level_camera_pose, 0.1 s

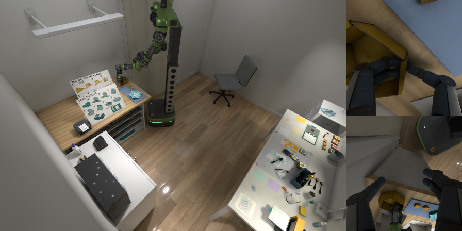R -394 1317 1933, -13 98 -12, 94 8 -33, 80, tips 0 -50 145, 12 48 147, -12 48 146. L -553 1408 1692, 0 99 16, -6 16 -98, 6, tips 0 12 129, 12 -11 130, -12 -11 130. Base. Camera 2278, 7 76 65, 100 -10 0
R401829733487598488594508467080t500500500i500500500m500500500 L362852673500599516494516402006t500500500i500500500m500500500 B500500500

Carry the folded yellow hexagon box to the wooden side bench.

R401829733487598488594509467080 L362852673500599516494516402017t500507500i500493500m500493500
